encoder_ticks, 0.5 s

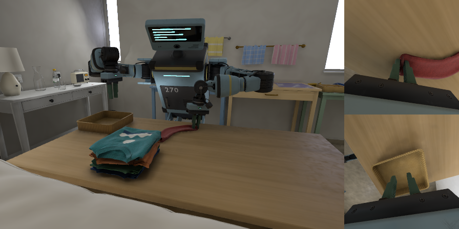R joints 129 47 -78 102 97 -105 -28, 516 -244 174, 0 -1 -100, 100 -10 0, 28. L joints 118 50 -94 128 80 -80 -68, 416 173 15, 5 -9 -99, 54 -84 10, 11. Torso joints 300. Base. Camera 1383 342 354, -92 -28 -27, -29 96 0
3514,2581,1160,3213,3146,856,1733,28,3393,2613,979,3509,2956,1133,1275,11,300,0,0,2048

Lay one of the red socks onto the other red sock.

3514,2580,1160,3213,3146,856,1732,28,3392,2598,979,3499,2955,1129,1276,0,300,0,0,2048
